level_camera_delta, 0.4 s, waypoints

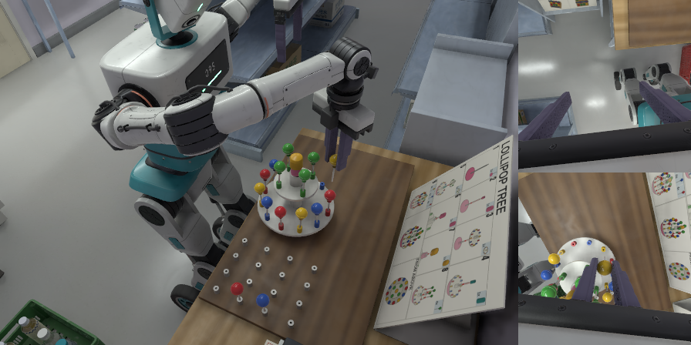R 141 612 604, 0 100 0, 57 0 -82, 26. L 60 565 1053, 0 100 0, -40 0 -92, 128. Base. Camera 823, -4 73 68, 100 6 0

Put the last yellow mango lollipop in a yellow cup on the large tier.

R499554502500503500494 L500500500 B500500500
